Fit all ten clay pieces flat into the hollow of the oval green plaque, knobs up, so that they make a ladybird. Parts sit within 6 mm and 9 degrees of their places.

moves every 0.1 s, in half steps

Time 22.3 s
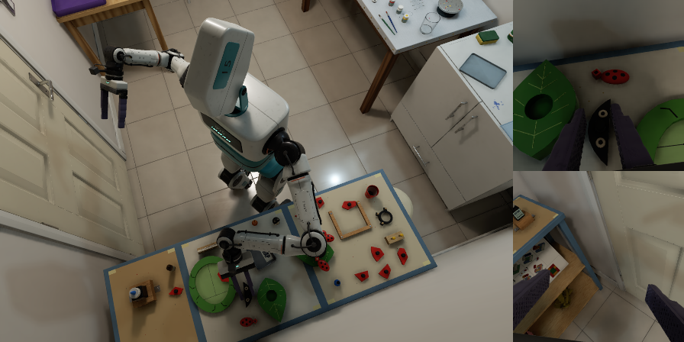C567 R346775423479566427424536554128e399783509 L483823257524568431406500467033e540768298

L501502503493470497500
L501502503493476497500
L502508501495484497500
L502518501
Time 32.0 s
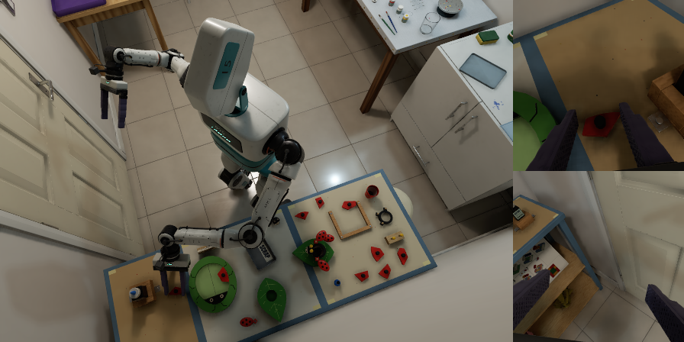C567 R346775423479566427424536554128e399784509 L412827260497571429400500505056e489772306

L500500500500500500460
L500500500500500500460
L500500500500500500469
hold
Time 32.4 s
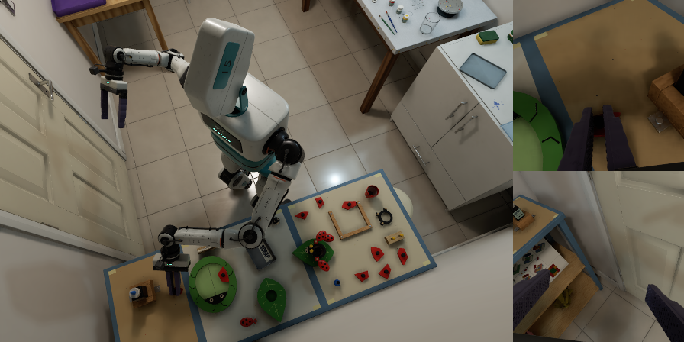C567 R346775423479566427424536554128e399784509 L412827260497571429400500505013e489772306

hold
hold
L500492500500502500500
L500478500500504500500
L500468500500508500500
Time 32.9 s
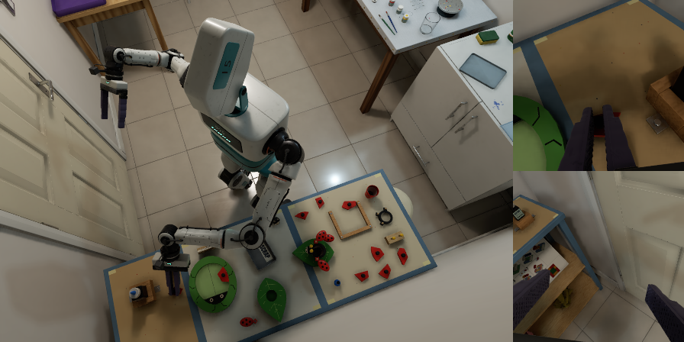C567 R346775423479566427424536554128e399784509 L412823260495571429400500507013e490771305

L503466499500518500500
L512466499500526500500
L521466499500532500500
L529470498500534500500
